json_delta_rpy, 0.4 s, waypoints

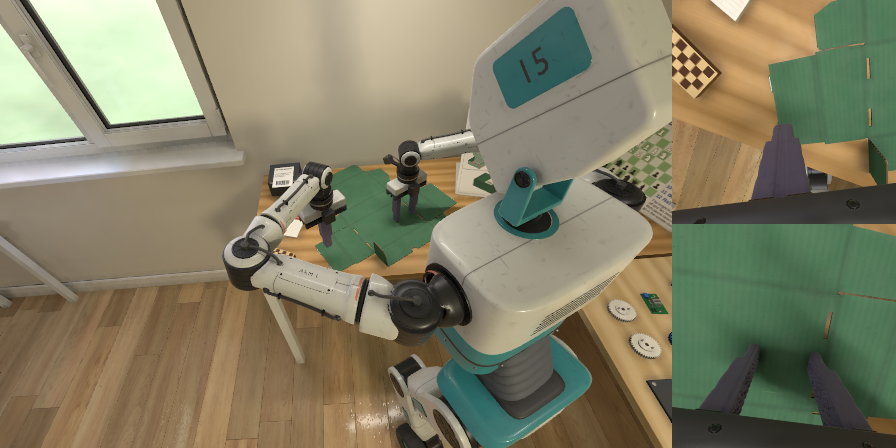R 504 -78 775, 0 0 -100, 9 -100 0, 58. L 466 231 856, 0 2 -100, 9 -100 -2, 0. Base. Camera -159 433 1648, 63 -24 -74, -45 -89 -9

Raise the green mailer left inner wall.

{"right": {"position": {"x": -0.8, "y": -0.1, "z": -12.0}, "rotation": {"roll": -0.1, "pitch": 0.2, "yaw": -0.2}, "grip": 0.46}, "left": {"position": {"x": 17.6, "y": 30.7, "z": -44.9}}, "base": {"forward": -0.1, "left": 0.0, "turn_left": 0.0}}
